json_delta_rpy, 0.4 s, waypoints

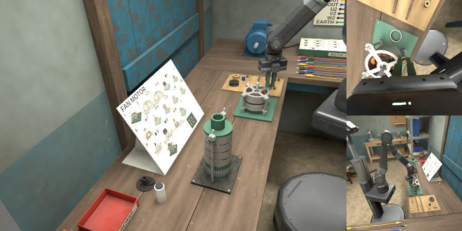R 379 114 121, -1 0 -100, -66 -75 0, 13. Base. Camera -144 1156 726, 63 -54 -56, -69 -72 -9

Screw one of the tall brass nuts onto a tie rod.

{"arm": {"position": {"x": 1.7, "y": 0.0, "z": 0.6}, "rotation": {"roll": -0.2, "pitch": 0.0, "yaw": -51.8}, "grip": 0.00}, "base": {"forward": -0.1, "left": 0.0, "turn_left": 0.0}}
